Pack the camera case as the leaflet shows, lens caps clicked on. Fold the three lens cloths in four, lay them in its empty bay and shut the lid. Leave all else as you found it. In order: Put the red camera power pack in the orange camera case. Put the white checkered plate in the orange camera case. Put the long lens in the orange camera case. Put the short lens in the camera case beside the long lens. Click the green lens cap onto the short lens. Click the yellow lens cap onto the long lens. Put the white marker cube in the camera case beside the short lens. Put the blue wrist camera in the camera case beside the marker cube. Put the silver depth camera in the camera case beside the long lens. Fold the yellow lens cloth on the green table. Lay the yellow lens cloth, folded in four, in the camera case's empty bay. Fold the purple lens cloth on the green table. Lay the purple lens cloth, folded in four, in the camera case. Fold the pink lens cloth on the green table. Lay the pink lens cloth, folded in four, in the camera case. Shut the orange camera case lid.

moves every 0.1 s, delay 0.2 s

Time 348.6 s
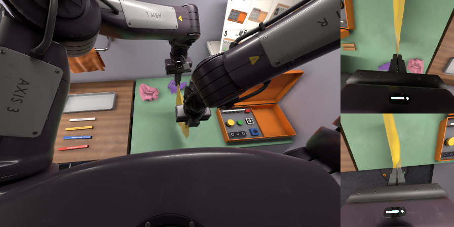C562 R517612299499599510600500507002e573492290 L507612351501600490401500483002e458519300 E494562

hold
hold
hold
hold
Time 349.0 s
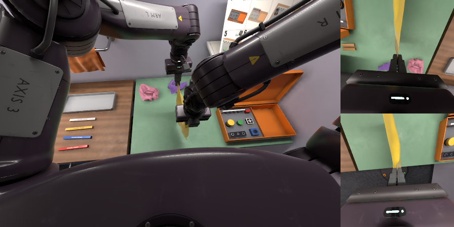C562 R517612299499599510600500507002e573492290 L507612351501600490401500483002e458519300 E494562

hold
hold
hold
hold
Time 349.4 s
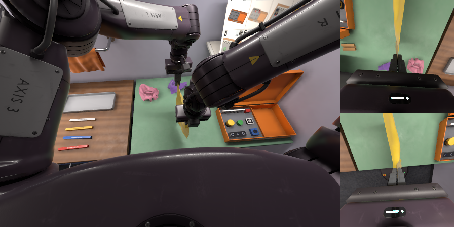C562 R517612299499599510600500507002e573492290 L507612351501600490401500483002e458519300 E494562

hold
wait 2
R497513498500499500500 L497513501
R494525497500498500500 L494526503500500499500
R488525497 L488526501500500496500e483519511
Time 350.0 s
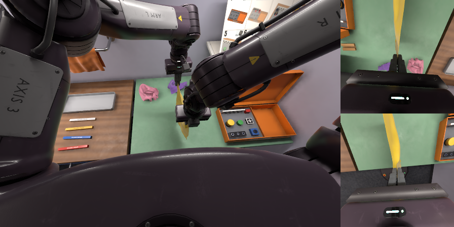C562 R517612299499599510600500507002e573492290 L507612351501600490401500483002e458519300 E494562

R482518496500499500500 L482518499501499494500
R479514494 L479513496502500493500
R480513492 L480512494502500493500
R482514493 L481512495501500493500
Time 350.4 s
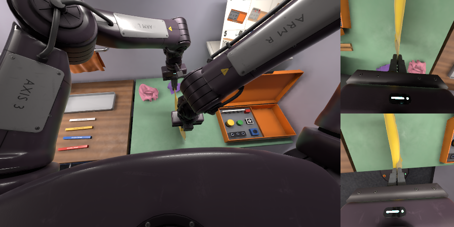C562 R512622298499599510600500509002e562498298 L503622352506599490402504483002e450526303 E494562

R482515494 L482514496501500494500
R480517495500500499500 L481517496502500493500
R479519494500500498500 L479518496502500492500
R478519494500500497500 L477519496501500492500
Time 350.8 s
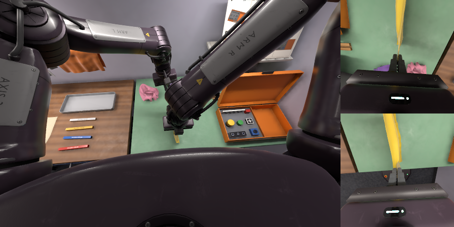C562 R504628297499599511600500509002e552503303 L495628350516598492402514483002e436528305 E494562

R478519494500500497500 L477519496502500492500
R478520493500500498500 L479519496502500492500
R479520493500500498500 L480519495502500492500
R480520494500500498500e476527504 L480519495502500492500
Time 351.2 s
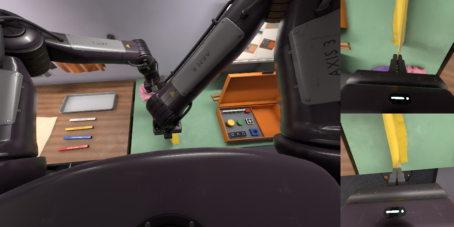C562 R495637295503599511599496509002e537510306 L486637349527596494405526484002e421534303 E494562

R480520495501500498500e482535508 L479519496502500492500
R479520495501500497500e485540509 L479519497501500492500e476522490
R479519495e487540507 L480519497501500492500e477523489
R481518494e489536504 L480518496501500493500
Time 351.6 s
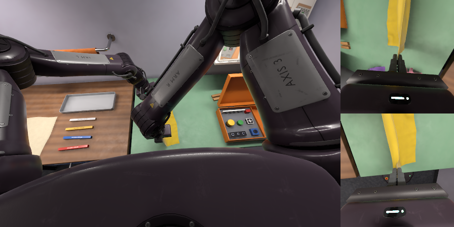C562 R486646294507599512599492509002e526522308 L477646347538592497409537485002e409540299 E494562

R482518494e492533503 L481517495501500495500
R482518494499500501500e494532502 L482517496501500495500
R482517495499500502500e495531500 L483517497502499495500e488518492
R482517495e494530498 L482517496502499495500e486522489
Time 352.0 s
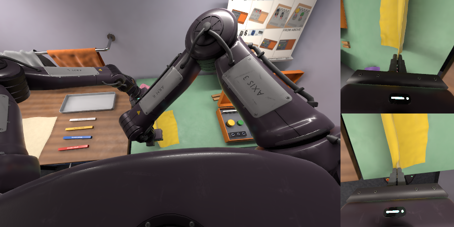C562 R477654292509599512599490509002e521538310 L468655345548588497413547485002e400548294 E494562

R483517495500500501500e493529496 L481517496501500495500
R488511496500500501500e494518496 L481516496501500495500
R495504497e499507499 L483515496501500495500
L490509498
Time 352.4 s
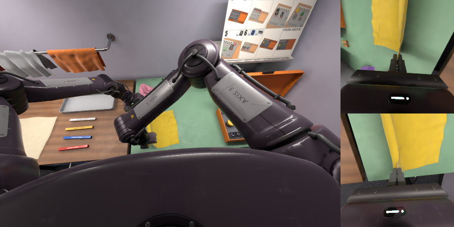C562 R469662291507599512599492509002e518551309 L459662344554584499417554486002e395555290 E494562

hold
hold
hold
L502499500
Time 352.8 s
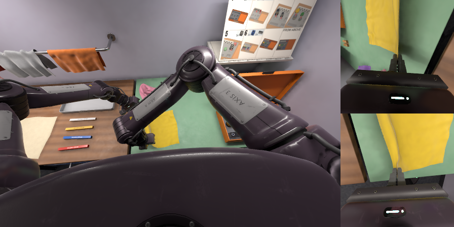C562 R467663290506599512599493509002e517552309 L455667343558581500419557486002e393558288 E494562

R502499499 L503499501 B500500502
R504499499499501500500 L506498501500501500500 B500500505
R506499500 L509498502500502500500 B500500508
R507499501500502500500 L512498504500503500500 B500500512
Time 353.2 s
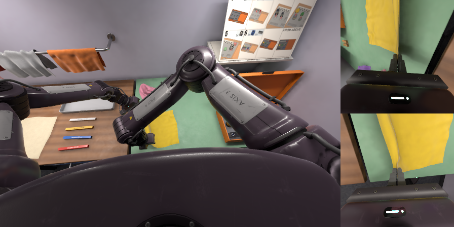C562 R467663290506599512599493509002e517552309 L455667343558581500419557486002e393559288 E494562

R509499502500503500500 L514498505500503500500 B500500515
R510499502499504500500 L516498505501503500500 B500500517
R511499502499504500500 L518499505501503500500 B500500519
R511499502500504500500 L520498505500504500500 B500500521
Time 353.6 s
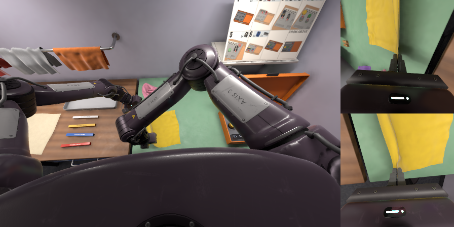C562 R470663292506599512600493506002e519552310 L459667345558581497419558489002e397559291 E494562

R512499502500505500500 L520498505500504500500 B500500521
R513499502499505500500 L521498505500504500500 B500500521
R512499502499504500500 L521498505500504500500 B500500522
R512499502500504500500 L520498504501504500500 B500500521
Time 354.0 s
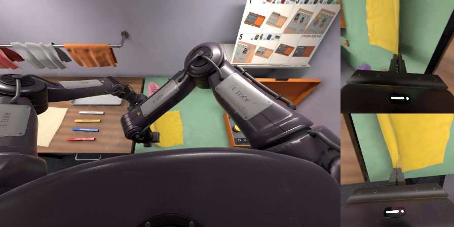C562 R474664293507599511600493499002e523552312 L466667347558581494419558494002e403560295 E494562

R511499501500504500500 L518498503501504501500 B500500519
R510499500499503500500 L517498503500504501500 B500500517
R509499500499503500500 L515498502500503500500 B500500515
R508499500 L512499501500502500500 B500500512
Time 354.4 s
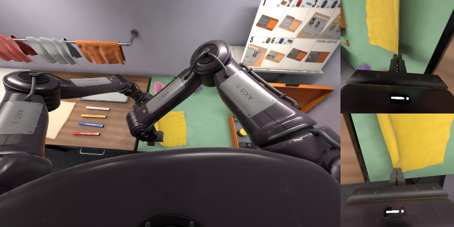C562 R479664295507599511600493493002e527552313 L474667349557581491418558499002e409561298 E494562

R506499500500502499500 L509498501 B500500509
R504499499 L506498500500501500500 B500500505
hold
L502499500
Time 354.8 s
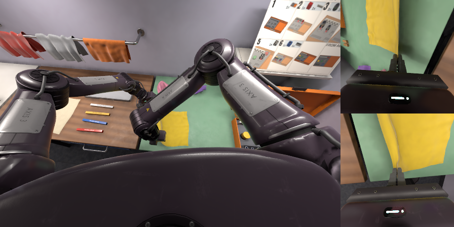C562 R481664295508599510599493490002e529552314 L479667350557581488418558502002e413562300 E494562

hold
hold
hold
R494505499500500501500 L495504499500500498500
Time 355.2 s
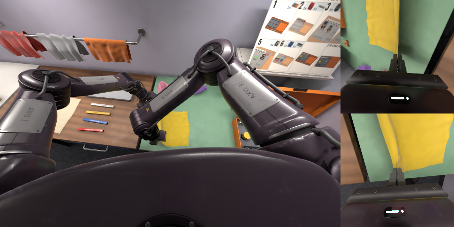C562 R482664295509599511599493489002e529552314 L479667350557581488418558502002e414562300 E494562

R488511499 L489509500501500497500
R485513499499500502500e494517496 L488509500
R485513499499500503500e501521498 L491506500500500499500
R487514499499500504500e504519499 L493505500
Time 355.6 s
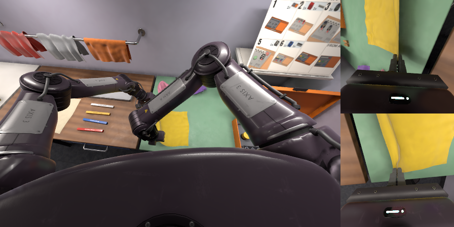C562 R479666296508599511599493489002e526553313 L477669350559580488420560503002e413564300 E494562

R489514499500500505500 L493504500
R493514498500500504500 L493504499
R497513498 L493504499
R499508498 L496502499
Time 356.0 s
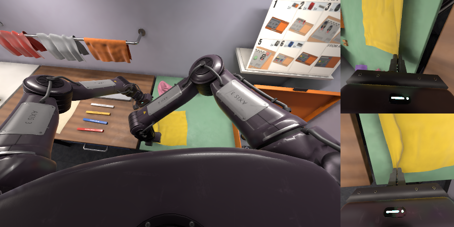C562 R473673296503599510599498489002e527561312 L473672350560579488421561503002e413566299 E494562

hold
hold
hold
R501499498499500500522 L501499500500500500514
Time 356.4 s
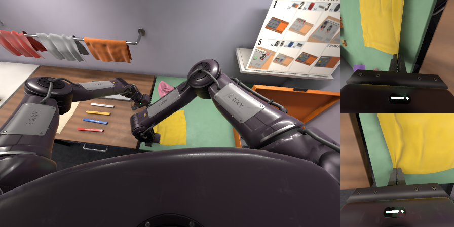C562 R472676296501599511599500489002e526564311 L471674350560579488421561503002e413567299 E494562

hold
hold
hold
hold
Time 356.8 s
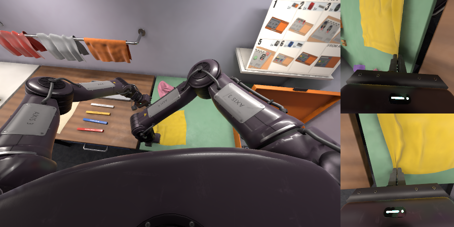C562 R472676296501599510599500489008e526564311 L471674350560579488421561503002e413567299 E494562

hold
hold
L501499498
hold
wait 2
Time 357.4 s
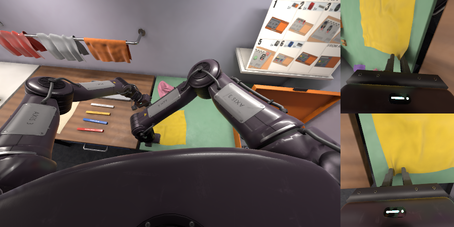C562 R472676296501600510599500489024e526564311 L471674350560579488421561503016e413567299 E494562

hold
R502499499 L502499499
R503499500 L503499499
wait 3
R499491499501500501503 L489495498501500500506
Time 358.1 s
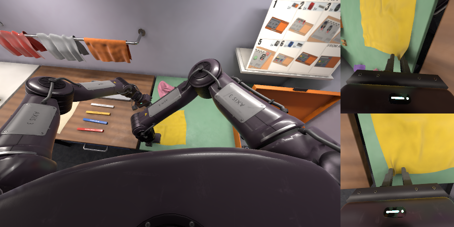C562 R472676296501600510599500489024e527563312 L472674350560579488421561502016e413567299 E494562

R497483500501500501512 L479490498501499500520
R498479500501500500500 L483484499
R501479500 L494480499
R503478501 L499478499
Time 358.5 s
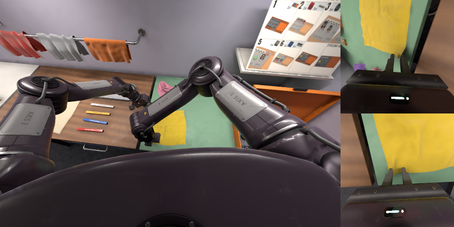C562 R471673296500599511599501489024e527561312 L467672350560579489421561502016e409565297 E494562

R505479501 L502479498499501502504
R509485500501500500500 L510485496499501507500
R514489500502499500500 L519490494498501511500
R517491500502498500500 L523492492498501514500
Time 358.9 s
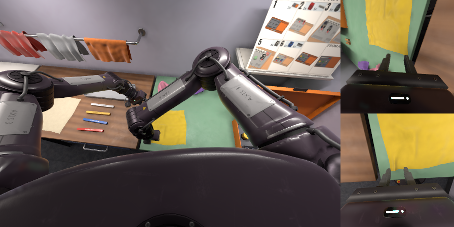C562 R472663297501599511599501489036e529555314 L465663350559580489420560502038e405559297 E494562

R517492501502498500503 L524491492498500515500
R517492501502498499500 L524491492498500514500
R517491500502499499500 L523491493499501514500
R517491500502499500500 L522491493499501515500
